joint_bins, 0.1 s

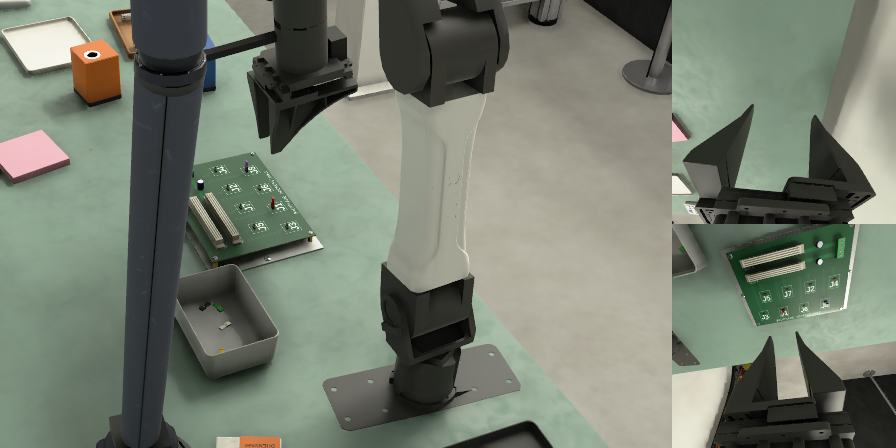R joints 9 8 96 77 96 92, 360 -224 971, 1 -10 -100, 99 13 0, 30. L joints 0 28 72 83 90 -1, 399 297 962, -6 -1 -100, 2 100 -1, 75. Camera -560 86 1640, 71 -31 -63, -34 -94 8

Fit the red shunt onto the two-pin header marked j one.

done
